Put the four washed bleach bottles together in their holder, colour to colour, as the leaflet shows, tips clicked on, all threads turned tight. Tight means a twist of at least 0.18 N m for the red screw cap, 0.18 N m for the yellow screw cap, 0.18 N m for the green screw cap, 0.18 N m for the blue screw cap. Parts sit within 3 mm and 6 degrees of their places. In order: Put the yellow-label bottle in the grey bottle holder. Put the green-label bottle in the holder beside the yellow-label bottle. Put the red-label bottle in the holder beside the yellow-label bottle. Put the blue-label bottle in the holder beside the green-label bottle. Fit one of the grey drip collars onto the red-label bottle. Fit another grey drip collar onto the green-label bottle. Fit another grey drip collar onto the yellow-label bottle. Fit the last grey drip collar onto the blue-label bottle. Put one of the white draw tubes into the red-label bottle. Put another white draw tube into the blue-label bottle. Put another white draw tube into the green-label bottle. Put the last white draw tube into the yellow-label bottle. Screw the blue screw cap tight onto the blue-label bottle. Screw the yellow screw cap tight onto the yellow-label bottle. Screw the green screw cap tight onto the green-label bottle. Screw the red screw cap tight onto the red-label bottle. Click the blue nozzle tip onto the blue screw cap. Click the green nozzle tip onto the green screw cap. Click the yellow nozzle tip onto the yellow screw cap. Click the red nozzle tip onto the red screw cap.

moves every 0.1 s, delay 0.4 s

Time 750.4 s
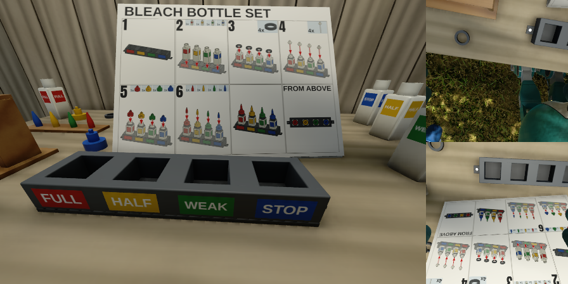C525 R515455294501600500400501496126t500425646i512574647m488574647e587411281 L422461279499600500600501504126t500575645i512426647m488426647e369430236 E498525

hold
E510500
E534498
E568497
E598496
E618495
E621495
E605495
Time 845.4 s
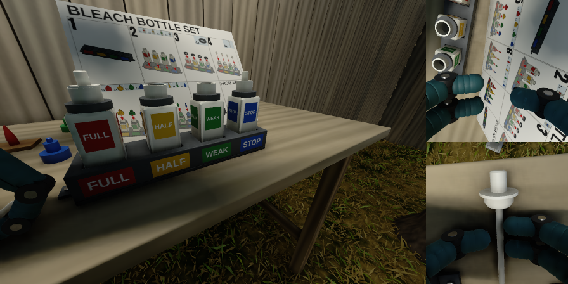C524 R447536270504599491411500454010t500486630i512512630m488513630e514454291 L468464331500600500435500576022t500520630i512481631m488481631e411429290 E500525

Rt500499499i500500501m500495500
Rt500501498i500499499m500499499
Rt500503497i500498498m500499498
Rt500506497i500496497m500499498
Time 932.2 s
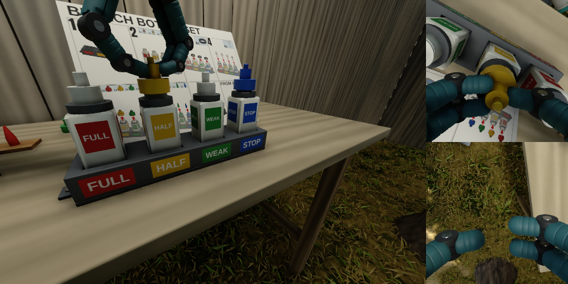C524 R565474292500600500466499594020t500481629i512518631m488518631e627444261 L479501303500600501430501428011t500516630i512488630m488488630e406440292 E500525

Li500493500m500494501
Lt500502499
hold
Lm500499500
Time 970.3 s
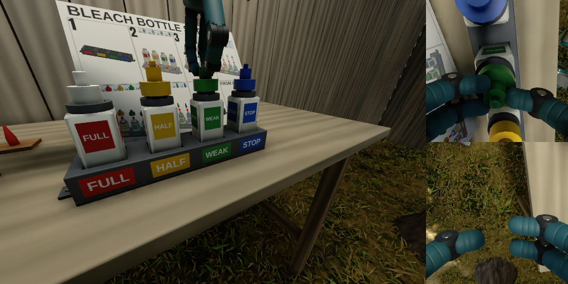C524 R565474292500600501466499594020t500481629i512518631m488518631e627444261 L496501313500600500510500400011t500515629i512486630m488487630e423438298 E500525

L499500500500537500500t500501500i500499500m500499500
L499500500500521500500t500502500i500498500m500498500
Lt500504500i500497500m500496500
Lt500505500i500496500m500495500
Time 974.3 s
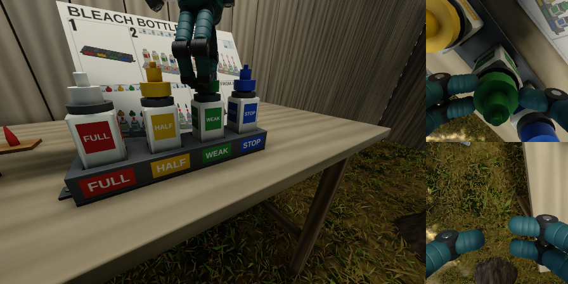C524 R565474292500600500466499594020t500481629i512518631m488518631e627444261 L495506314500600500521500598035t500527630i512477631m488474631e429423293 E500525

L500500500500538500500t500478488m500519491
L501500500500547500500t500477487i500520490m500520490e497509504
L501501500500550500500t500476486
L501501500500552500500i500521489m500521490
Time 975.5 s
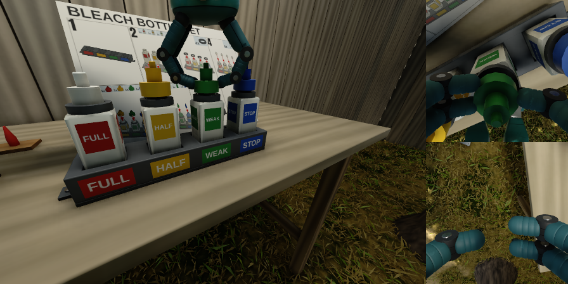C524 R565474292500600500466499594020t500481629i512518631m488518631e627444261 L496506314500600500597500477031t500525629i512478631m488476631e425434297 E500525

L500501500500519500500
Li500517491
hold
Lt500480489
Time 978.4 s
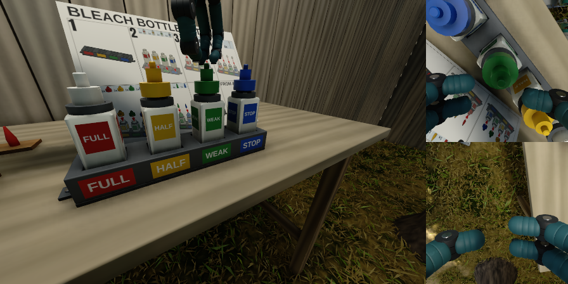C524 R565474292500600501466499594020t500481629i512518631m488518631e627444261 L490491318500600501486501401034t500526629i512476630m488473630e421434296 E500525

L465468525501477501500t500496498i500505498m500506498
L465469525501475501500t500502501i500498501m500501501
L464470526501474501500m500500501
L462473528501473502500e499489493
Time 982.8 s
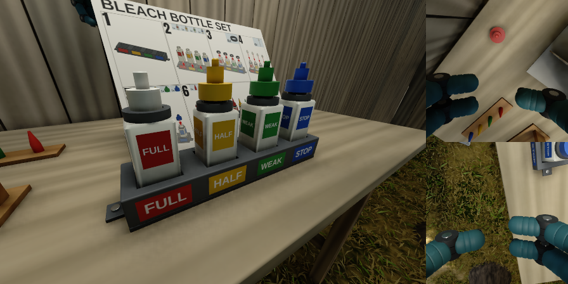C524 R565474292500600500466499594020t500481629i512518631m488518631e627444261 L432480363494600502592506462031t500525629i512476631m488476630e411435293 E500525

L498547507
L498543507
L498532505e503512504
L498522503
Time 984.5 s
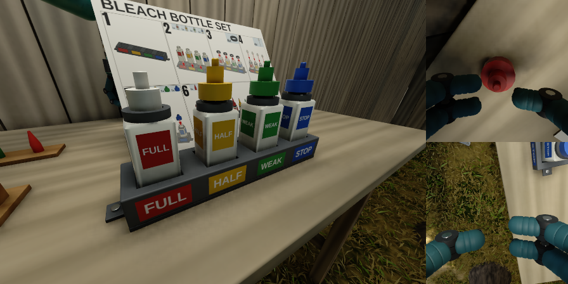C524 R565474292500600500466499594020t500481629i512518631m488518631e627444261 L432528370494600502592506461025t500521628i512479630m488479630e412458299 E500525

Lt500497500i500506500m500505500
Lt500497500i500505500m500505500
Lt500501500m500501500
Lt500496497i500504497m500504497
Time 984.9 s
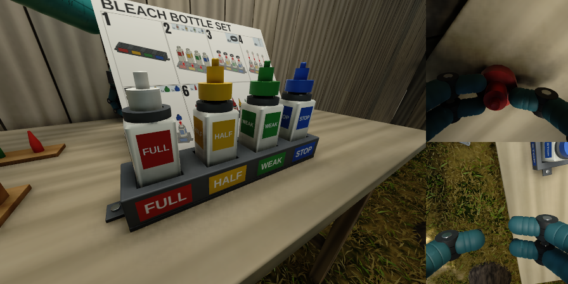C524 R565474292500600501466499594020t500481629i512518631m488518631e627444261 L432532370494600502592506461016t500518629i512484631m488484631e412460299 E500525

Lt500491494i500507495m500507495
L500500499t500487492i500509494m500509494
L500496499500497500500t500489493
L500491496500492499500t500488493i500511494m500510495
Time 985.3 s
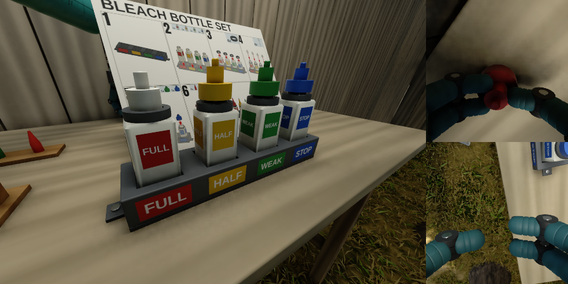C524 R565474292500600501466499594020t500481629i512518631m488518631e627444261 L432532370494600502592506461012t500517630i512489632m488487631e412460299 E500525

L500486484501482498500
L498481471501472498500
L497478458501467498500
L498478452500465498500
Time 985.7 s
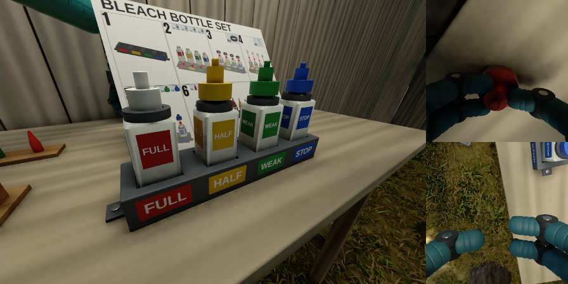C524 R565474292500600500466499594020t500481629i512518631m488518631e627444261 L432530369494600502593506464011t500516629i512489631m488488630e411459299 E500525

L498479451500464498500
L497479453500463498500e471479471
L497481458499462498500e477480473
L499483463499462498500
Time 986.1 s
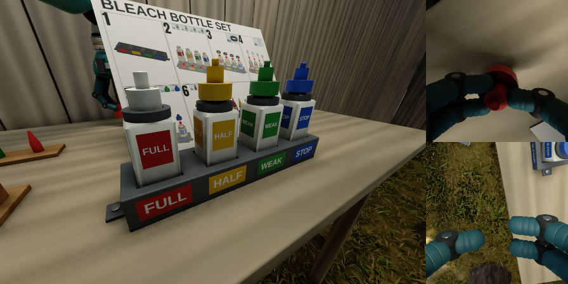C524 R565474292500600500466499594020t500481629i512518631m488518631e627444261 L431522355496600503600504504010t500516629i512489631m488488631e396449289 E500525

L501485468499462498500
L503485471499462498500
L507485473499462498500
L512485474499462498500
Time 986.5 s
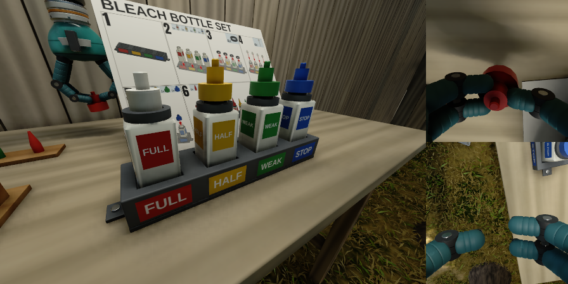C524 R565474292500600500466499594020t500481629i512518631m488518631e627444261 L430513334498600502578500562010t500516629i512489631m488488631e385441277 E500525

L517486474499462498500
L522486474499463499500e502488496
L527486473498463499500e506487500
L532486473498462498500e509487503
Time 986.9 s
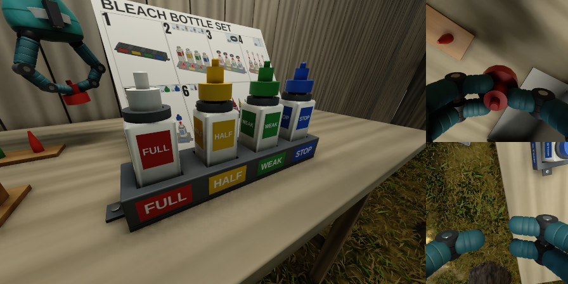C524 R565474292500600500466499594020t500481629i512518631m488518631e627444261 L433507323500600502540499592010t500516629i512489631m488488631e380438270 E500525

L536486473498462498500e512486506
L540485473498462498500
L543486472498462499500
L545487472498462499500
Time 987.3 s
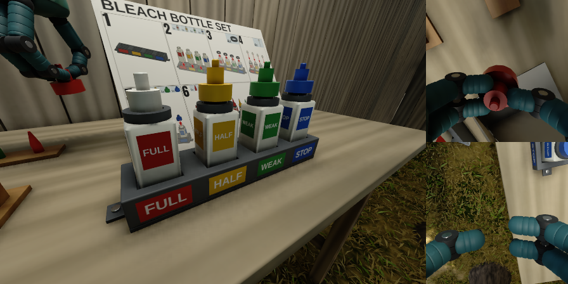C524 R565474292500600500466500594020t500481629i512518631m488518631e627444261 L443501311501600501485499599010t500516629i512489631m488488631e382433270 E500525

L547487472497462498500
L546489473497463498500e535476512
L542492476497463498500
L535496481498465499500
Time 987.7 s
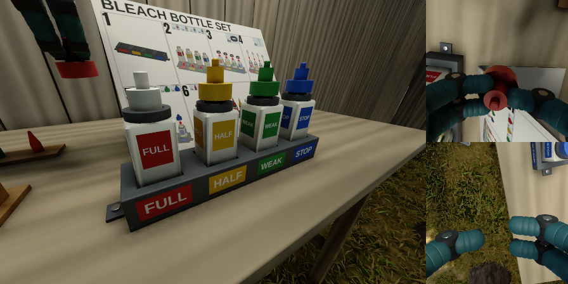C524 R565474292500600500466499594020t500481629i512518631m488518631e627444261 L460495299503600501435501576010t500516629i512489631m488488631e392425275 E500525

L521504489498474499500
L508508496499485499500e509493500
L501507499499493499500e503494497
Le500497498
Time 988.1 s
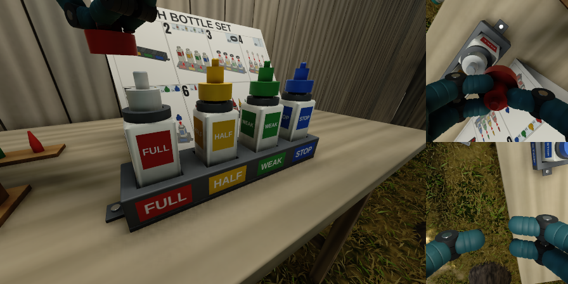C524 R565474292500600500466500594020t500481629i512518631m488518631e627444261 L479491288505600500405505531010t500516629i512489631m488488631e406416280 E500525

hold
hold
L498503501499500497500
L496507501498500495500
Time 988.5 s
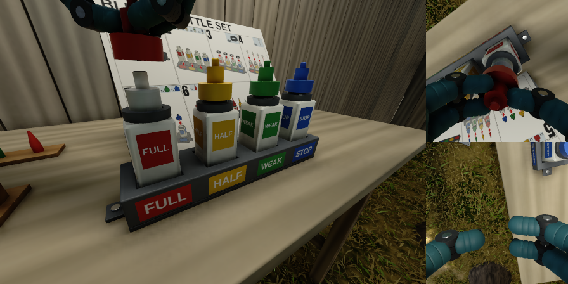C524 R565474292500600500466500594020t500481629i512518631m488518631e627444261 L483494286506600499401506511010t500516629i512489631m488488631e409413279 E500525

L496509500
L499509500
L501509500
L500508500
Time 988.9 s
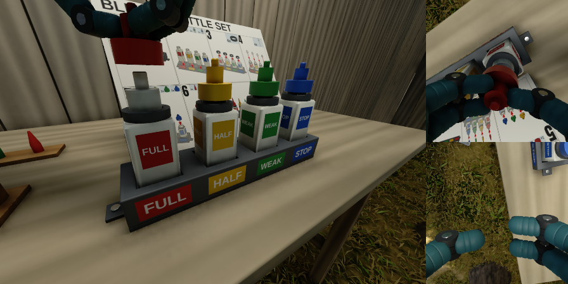C524 R565474292500600501466499594020t500481629i512518631m488518631e627444261 L482495286510599498401510510010t500516629i512489631m488488631e406415279 E500525

L499507500t500488494i500512493m500511494
L500506500
hold
L500501500
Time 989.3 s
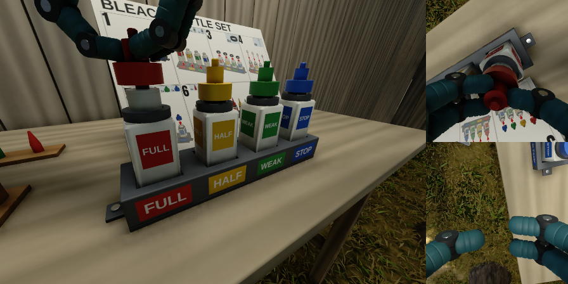C524 R565474292500600500466499594020t500481629i512518631m488518631e627444261 L482499286511599497401511511010t500516629i512489631m488488631e406417281 E500525

hold
hold
L500502500
L500503500500502500500
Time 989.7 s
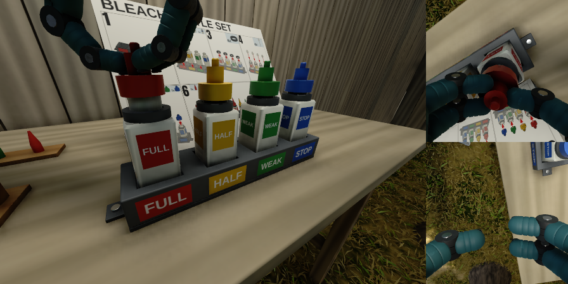C524 R565474292500600500466499594020t500481629i512518631m488518631e627444261 L482500286511599498401511511010t500516629i512489631m488488631e406418281 E500525

L500503500500514500500e500502502
L500501500500528500500
L500501499501542501500
L500501499503552503500e508508510
L500502499504556503500
L500502499504556503500
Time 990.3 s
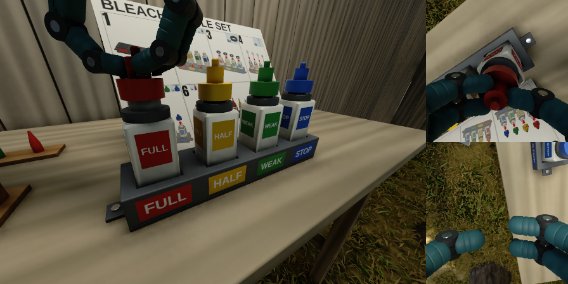C524 R565474292500600500466499594020t500481629i512518631m488518631e627444261 L482501286510599496404511524010t500516629i512489631m488488631e407419282 E500525

L499502500505556502500e505505506
L499502500505557500500
L499502499503557500500
L499502500502556500500e498510505
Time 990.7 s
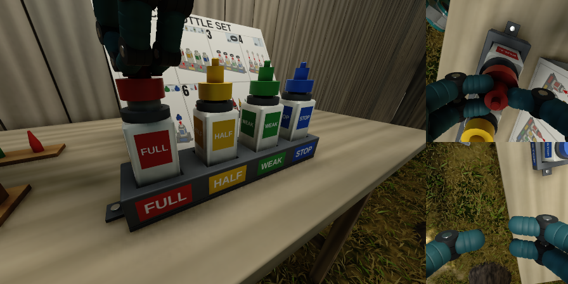C524 R565474292500600501466499594020t500481629i512518631m488518631e627444261 L482501286503600495446506584010t500516629i512489631m488488631e410423286 E500525

L499502500501557499500
L499502500500557499500
L499502500500557500500e498511505
L500502500501556499500
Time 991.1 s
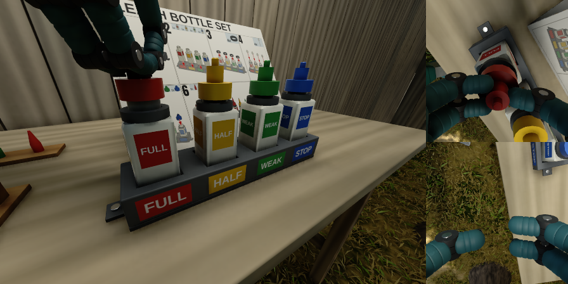C524 R565474292500600501466499594020t500481629i512518631m488518631e627444261 L482501286500600499526501596010t500516630i512489630m488489630e410426288 E500525

L500502500501556499500
L500502500500557499500e499511504
L500502500500557499500
L500502500500557499500e498510503
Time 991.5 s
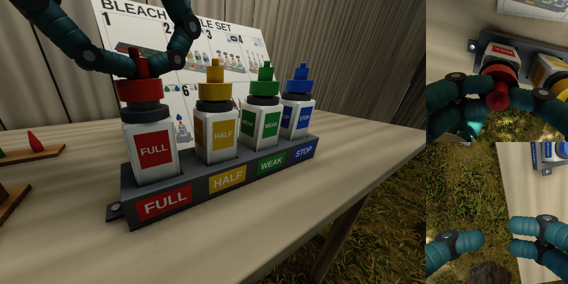C524 R565474292500600501466499594020t500481629i512518631m488518631e627444261 L481501286499600500589501545010t500516630i512489630m488489630e409431290 E500525

L500502500500557499500
L501502500500557499500
L501502499500556499500e501511504
L500502499500557499500
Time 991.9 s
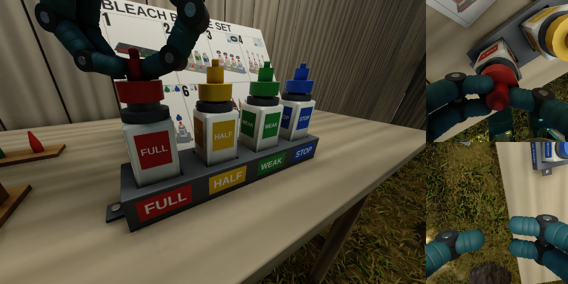C524 R565474292500600500466499594020t500481629i512518631m488518631e627444261 L481501287500600500593500464010t500516630i512489630m488489630e408435292 E500525

L500502499500557499500e501511503
L500502499499556500500
L500502499499557500500e500510503
L500502499499557500500
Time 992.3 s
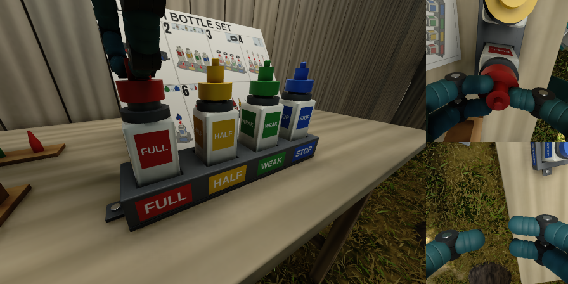C524 R565474292500600501466499594020t500481629i512518631m488518631e627444261 L482502287500600501535501407010t500516630i512489630m488489630e408440293 E500525

L500502498500557500500
L500502498500555500500t500490494i500508496m500507496e501509503
L499502498499548500500t500497498i500503499m500502499
L499502499499537500500t500501500i500499500m500499500
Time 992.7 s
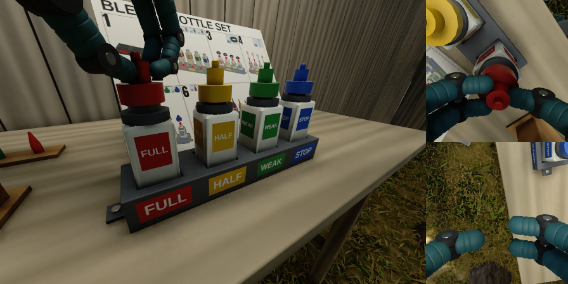C524 R565474292500600500466500594020t500481629i512518631m488518631e627444261 L482502287500600501454501411010t500516630i512489630m488489630e408444295 E500525

L499502499499521500500t500502500i500498500m500498500
Lt500504500i500497500m500497500
Lt500505500i500496500m500495500
L500500500t500507500i500493500m500492500
